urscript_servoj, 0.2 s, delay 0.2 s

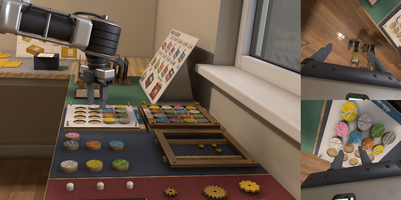R joints 78 24 -91 88 -101 84 52, 465 -74 51, 0 0 -100, 23 -97 0, 45. L joints -25 126 38 128 -60 76 -127, 325 240 249, 0 0 -100, 0 -100 0, 110. Torso joints 364. Base. Camera -91 -1027 384, 61 74 -27, 78 -62 7
servoj([1.3542, 0.4130, -1.5862, 1.5302, -1.7692, 1.4616, 0.8999]) # right
rq_move(150) # right
servoj([-0.4375, 2.1971, 0.6575, 2.2324, -1.0437, 1.3312, -2.2088]) # left
rq_move(0) # left
set_torso([0.364])
set_base([0.000, 0.000, 0.0000])

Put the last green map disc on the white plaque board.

servoj([1.3365, 0.7884, -1.6001, 1.8231, -1.7795, 1.4250, 0.9508]) # right
servoj([-0.4406, 2.1979, 0.6555, 2.2348, -1.0480, 1.3266, -2.2063]) # left
set_torso([0.366])
